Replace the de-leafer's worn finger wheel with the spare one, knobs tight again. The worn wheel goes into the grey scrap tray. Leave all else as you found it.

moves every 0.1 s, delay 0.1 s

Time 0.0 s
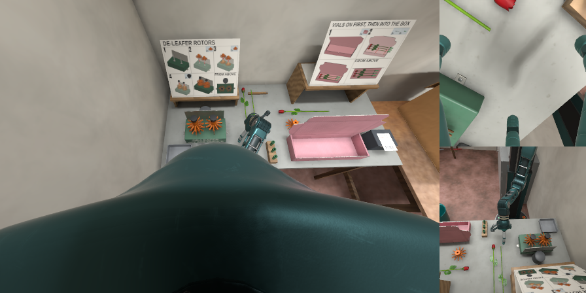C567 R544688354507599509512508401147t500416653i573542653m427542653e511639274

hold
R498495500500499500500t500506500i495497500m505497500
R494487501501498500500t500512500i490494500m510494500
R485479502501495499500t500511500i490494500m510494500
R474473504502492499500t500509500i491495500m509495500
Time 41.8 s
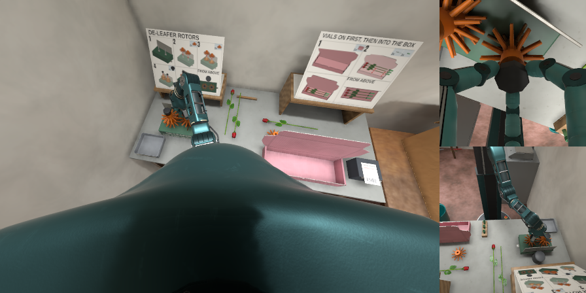C567 R452668373501600500599499514035t500473652i522513652m478512651e485617311

R500500500499444500500
R500499500500448500500
R500500500500453500500
R500499500499465500500
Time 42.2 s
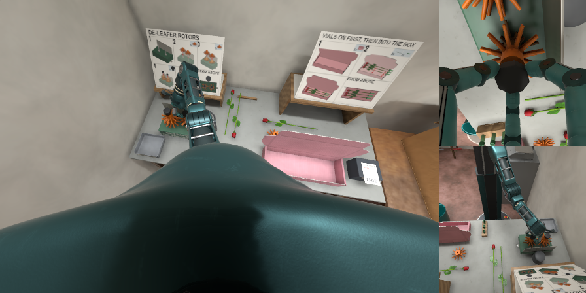C568 R452668373500600501568500574035t500473652i522513652m478512651e480601323

R500499499499483500500
hold
hold
hold
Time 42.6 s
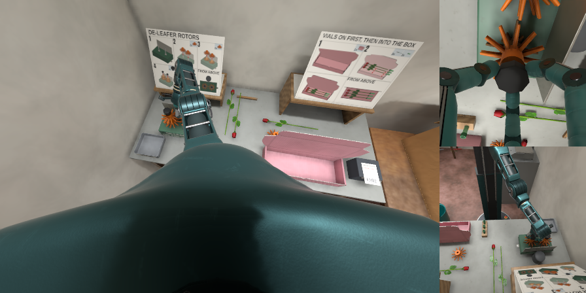C568 R452668373500600500549500587035t500473652i522513652m478512651e478595326

hold
Rt500508497i490495496m509495496
Rt500499500i499500500m501500500
R500499499500503500500i501500500m499500500
R500500499500509500500t500499500i501501500m499501500
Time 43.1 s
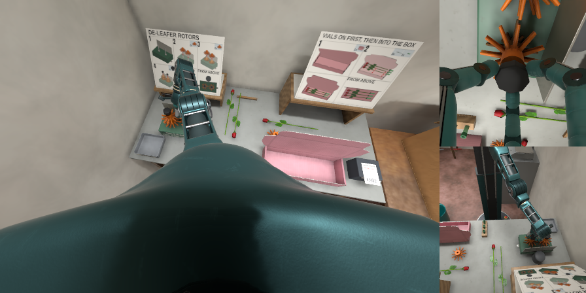C568 R452667373500600500552500585039t500472652i524514652m477513652e479596326

R500500500501525500500t500498500i501501500m499501500
R500501500501542500500m499501500
R501500499500551500500t500498500i501501500
R501500499500555500500t500500499
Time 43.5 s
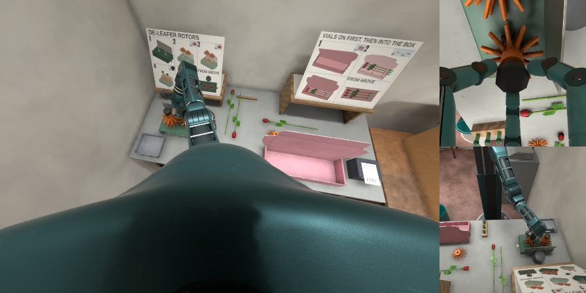C568 R452668373501600500587499549041t500470652i525514652m476514652e483610317

R500500500500556501500t500499500i502501500m498501500
R500501499500556501500
R499500499500556500500m498501500
R499500499501556500500m498501500
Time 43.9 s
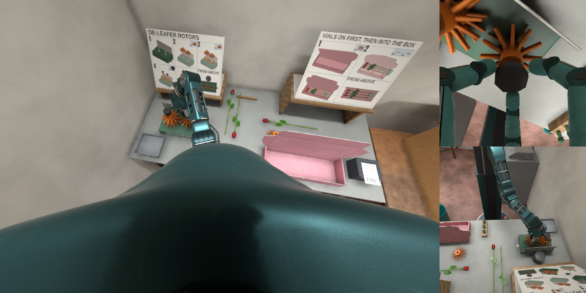C567 R452667373500600499595500468045t500469652i527515652m474515652e485623305

R500500500501556500500
R500500499500552500500
R499500500501533500500i501500500
hold
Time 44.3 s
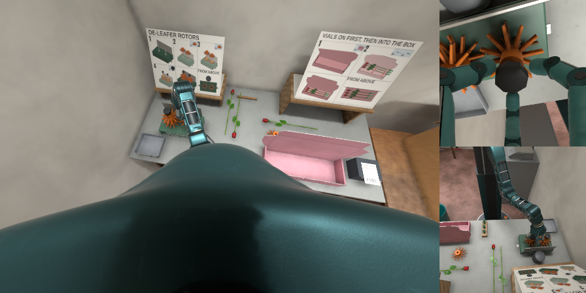C567 R452667373499600500553500415046t500469652i527516652m473516652e483627298

hold
hold
Rt500504500i496498500m504498500
R500500500499500500500
Rt500504500i496498500
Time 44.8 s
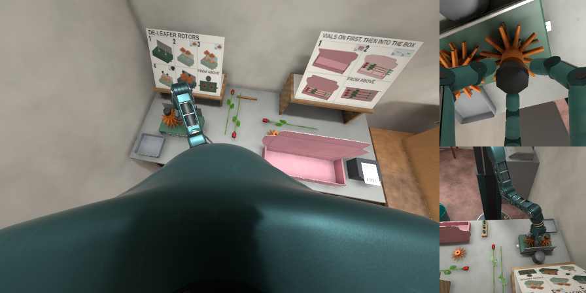C568 R452668373500600501552501414043t500471652i526515652m474515652e483627298

R500500500500499500500t500499500i496497500m504498500
R500500499500496500500i496497500m504498500
R500500499500491500500t500503500i496498499m503498499
R501500500500476500500t500510497i489494495m510494495
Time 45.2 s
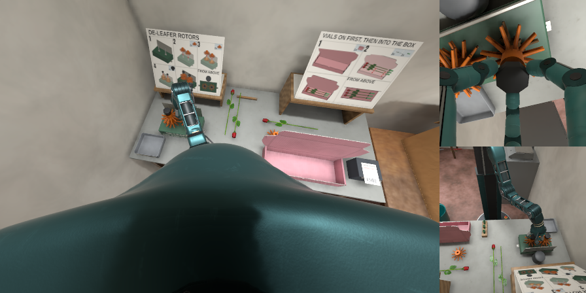C567 R452667372500600500555500416039t500471652i523513653m477513653e483627298

R500500501500459500500t500515495i483490491m516491492
R500500501500449500500t500511496i487492494m512493495
R500500500500445500500t500511496i486492494m512493495
R500500500500444500500t500513495i485491492m514492493
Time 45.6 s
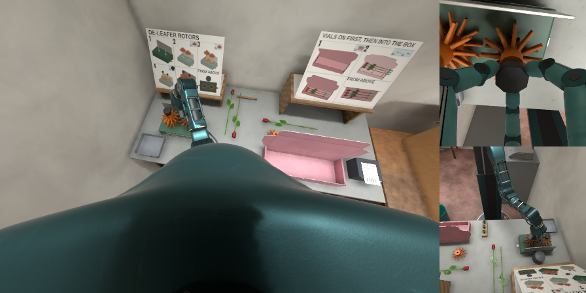C568 R452668372500600500596500473035t500473652i522513652m478513652e485623305

R500500500499444500500t500514494i483490491m516491492
R500500500499444500500t500515494i482490491m517491492
R500499500500445500500
R500499500500448500500
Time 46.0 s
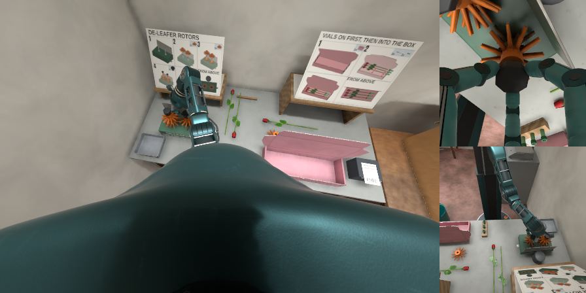C568 R452668373500600500590500543035t500473652i522513652m478513651e483610317

R499500500499453500500
R499499499499465500500
R500499499500482500500
hold
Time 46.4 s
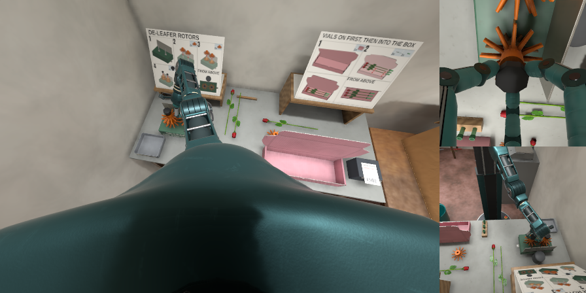C568 R452667373500600500550500587035t500473652i522513652m478513651e478596326

hold
Rt500511496i486492494m513493495
R500499499500502500500t500504498i495497498m504498498
R500500499500504500500t500499500i501500500m499500500
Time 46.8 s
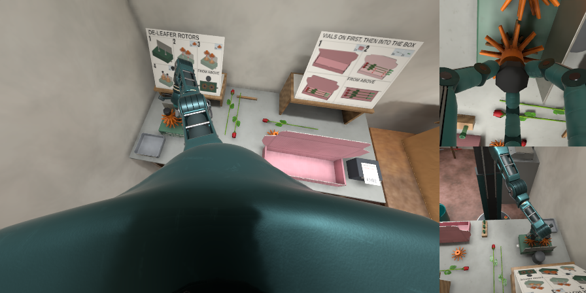C568 R452667373500600500549500587035t500473652i522513652m478513652e478596326

R500500499500509500500t500499500
R500500499500525500500t500498500i501501500m499501500
R500500500500542500500t500498500i501501500m499501500
R501501499500551500500t500498500i502501500m498501500
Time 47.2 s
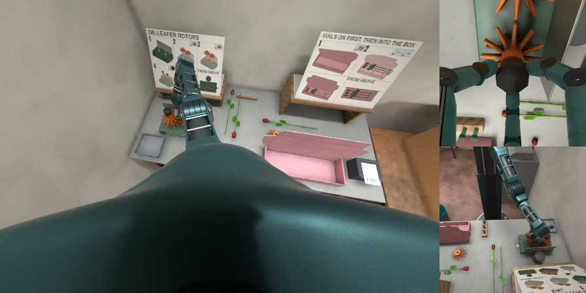C568 R452667373500600500570500572040t500471652i524514653m476514652e482606321

R501501499500555500500t500499500
R500500499500556500500i502501500
R500500499501556500500i502501500m499501500
R499500499501556500500t500499500
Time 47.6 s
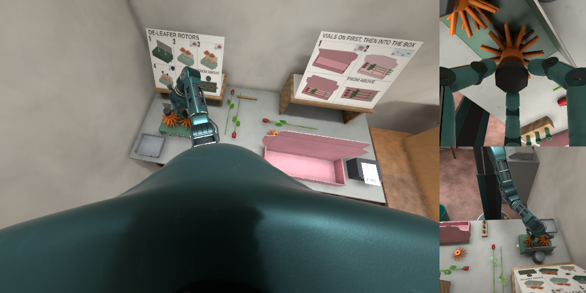C568 R452667373501600500600499499043t500469652i526515653m474515652e485621308

R499500499500556500500m498501500
R500500500500556500500
R500501500501552500500
R499500500501533500500
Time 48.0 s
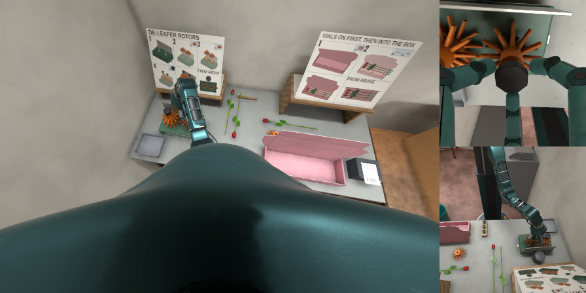C567 R452667373500600499567499426046t500468652i527516653m473516652e483627299

hold
R500500500500502500500
hold
hold
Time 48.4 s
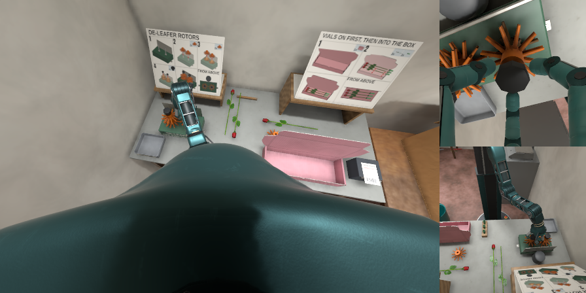C567 R452667373500600500551500414046t500468652i527516653m472516652e483627298

Rt500502500i497498500m502499500
R500500499500499500500t500504500i495497500m504498500
hold
R500500500500499500500t500504501i495497500m503498501
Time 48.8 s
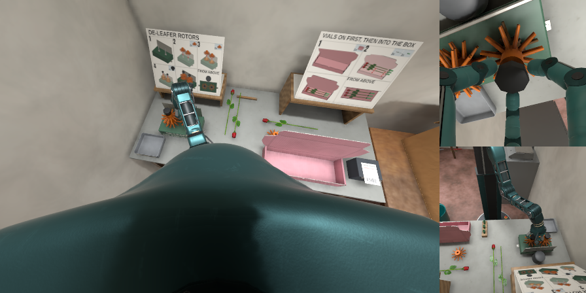C567 R452667373500600500552500414039t500471652i523514653m476514652e483627298

R500500500500497500500t500499500i499500499m503498500
R500500500500491500500i500500499m504498500
R500500500500475499500t500506498i492495497m507496498
R500500500500459499500t500512496i486492494m512493494
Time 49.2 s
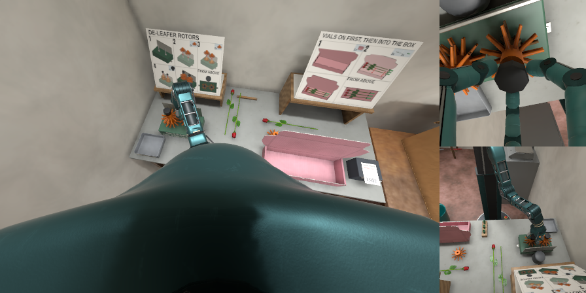C567 R452667373501600500572499431037t500472652i523513652m478513653e484627299

R501500501500449500500m511494495
R500500501499445501500t500512496i485491494m512493494
R500500501499444501500t500513495i483490492m514492493
R500500501500444500500t500514495i482489491m516491492
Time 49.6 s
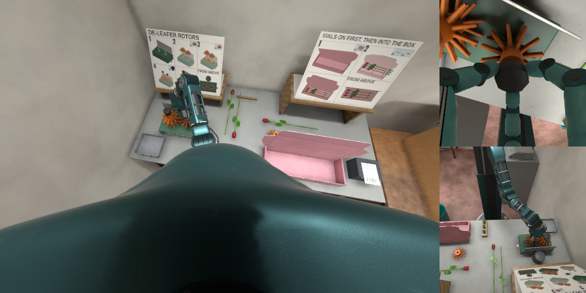C568 R452667373500600500600500504035t500473652i522513652m478513652e485620308

R500500500500444500500t500516494i480489490m518490491
R499500500499445500500
R499500500499448500500
R499500500500451500500
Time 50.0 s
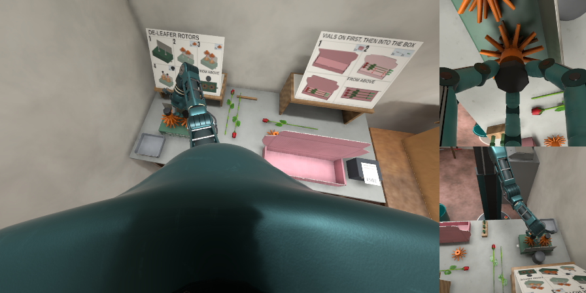C568 R452667373500600500574500568035t500473652i522513652m478512652e481605321

R499499499500465500500
R500499499499484500500
hold
hold
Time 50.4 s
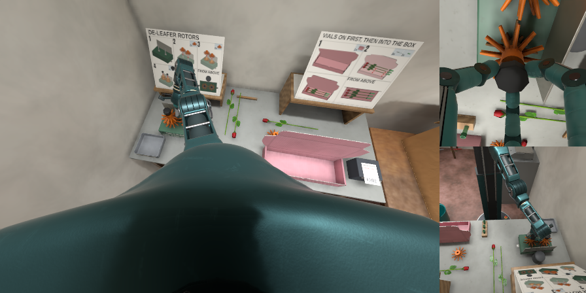C568 R452667372499600499548501587035t500473652i522513652m478512652e479595326

Rt500515494i481489491m517491492
Rt500507498i490495497m508495497
R500500499500501499500t500499500i499500500m500500501
R500500499500504499500i501500500m499500500
R500500499500509500500t500499500i501501500m499501500
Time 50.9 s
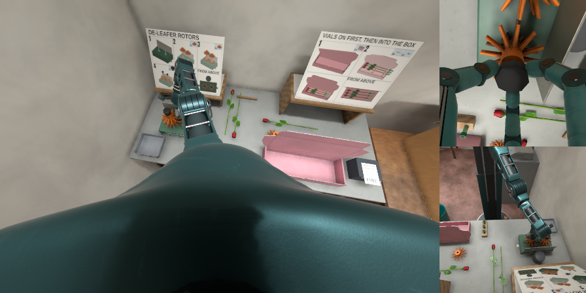C568 R452667373500600500550500587037t500471653i523513653m477513653e478596326

R500501499501525500500t500498499i501501499m499501499
R500501500501542500500t500497500i502501499m498501499
R501500500500552500500m498501499
R501500500500555500500t500499500
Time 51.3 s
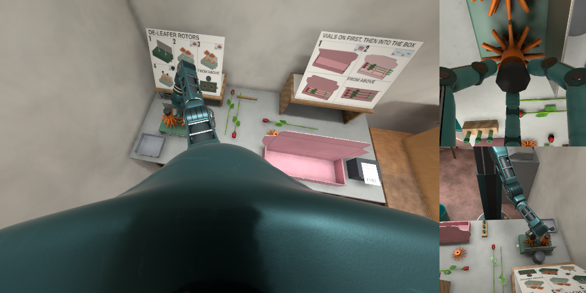C568 R452667373501600500582499557042t500469652i525515652m475514652e483610317

R500500499500556501500i502501500m498501500
R500500499501556501500
R499500499501556500500
R499501499500556500500m499501501
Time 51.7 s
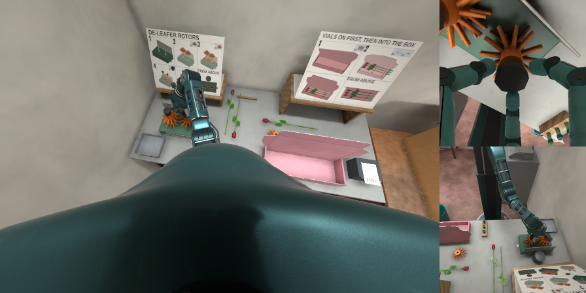C567 R452667373500600500598500478045t500469652i527516652m473515652e485623305

R500501499500556500500
R499500500501552500500
R499499500501533500500i500500501
hold
